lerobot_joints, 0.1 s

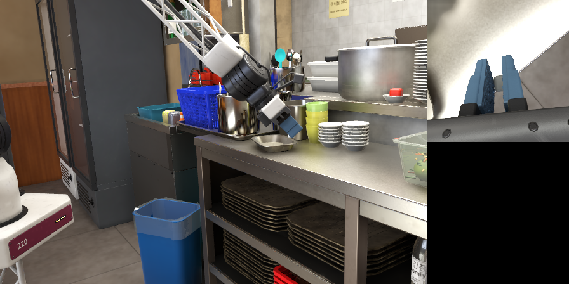R joints -15 2 41 95 -68 2 -111, 848 221 896, 64 14 -75, 23 -97 1, 13. Camera 896 -806 1085, -25 95 -21, 97 24 -6
{"j1.pos": -15.3, "j2.pos": 2.2, "j3.pos": 41.5, "j4.pos": 94.6, "j5.pos": -67.7, "j6.pos": 2.1, "j7.pos": -111.0, "grip.pos": 14}

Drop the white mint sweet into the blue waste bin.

{"j1.pos": -16.4, "j2.pos": -1.9, "j3.pos": 42.8, "j4.pos": 99.3, "j5.pos": -69.9, "j6.pos": -1.9, "j7.pos": -112.8, "grip.pos": 0}
